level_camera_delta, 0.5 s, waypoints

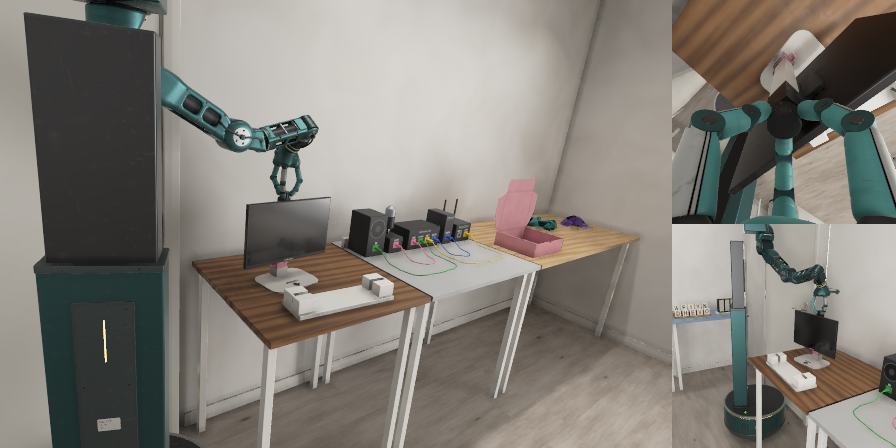R -149 306 1427, 0 100 0, 84 0 -54, 31, tips 0 -24 153, 21 12 153, -20 11 153. Base. Camera 1408, 3 27 96, 99 -11 0

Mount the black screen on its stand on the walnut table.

R500501500500581500480t500520491i477486488m522487487 B500500501
